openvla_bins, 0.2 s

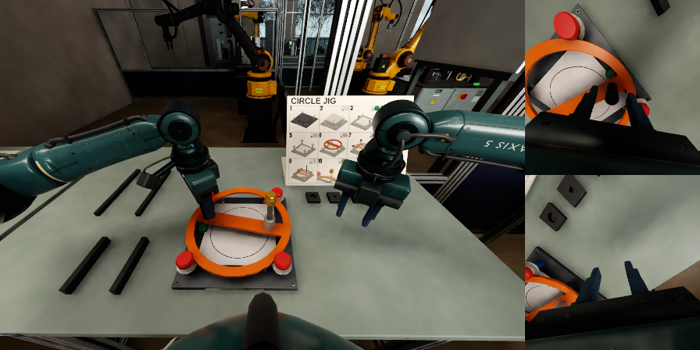R 201 90 390, 0 79 62, 86 32 -40, 43. L -140 76 428, 0 79 61, -59 -50 64, 50. Base. Head 0 38. Camera 1264, 0 -79 -61

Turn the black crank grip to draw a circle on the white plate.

128 128 128 128 128 128 100 121 112 115 128 121 125 117 128 128 128 128 128
